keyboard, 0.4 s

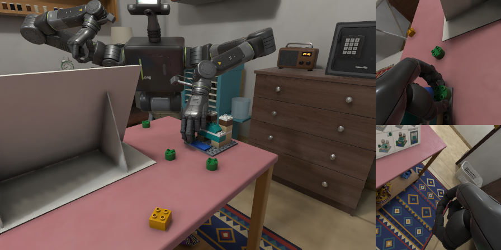R -410 84 881, 0 100 0, -53 0 -85, 0, tips 17 42 104, 21 52 106, 7 44 64, -10 42 57, -22 41 52. L 10 292 646, 1 100 -2, 31 1 95, 23, tips 15 -27 124, 24 -65 124, 6 -65 124, -10 -43 56, -22 -42 51. Base. Camera 317, 0 36 93, 100 0 0

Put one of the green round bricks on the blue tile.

R> thumb -2 -10 5 index -2 9 5 middle 0 0 1 ring -1 0 2 little 0 0 1 L> f3 x15
